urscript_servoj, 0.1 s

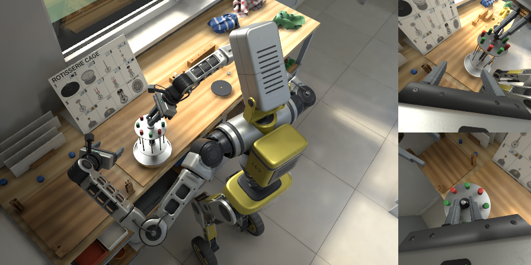R joints 107 -12 -93 86 -91 50 -150, 340 272 256, 16 59 -79, 97 -26 0, 21. L joints -46 59 71 102 122 -88 122, 312 461 252, 53 -62 -57, -76 -65 0, 80. Torso joints 408. Base. Camera -369 621 1276, 44 -38 -81, -57 -82 7
servoj([1.8616, -0.2156, -1.6265, 1.5070, -1.5927, 0.8731, -2.6231]) # right
rq_move(205) # right
servoj([-0.7945, 1.0297, 1.2419, 1.7848, 2.1241, -1.5290, 2.1207]) # left
rq_move(70) # left
set_torso([0.408])
set_base([0.000, 0.000, 0.0000])

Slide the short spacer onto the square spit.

servoj([1.8463, -0.2173, -1.6471, 1.5159, -1.6163, 0.8561, -2.6075]) # right
rq_move(254) # right
set_base([0.000, 0.000, 0.0005])
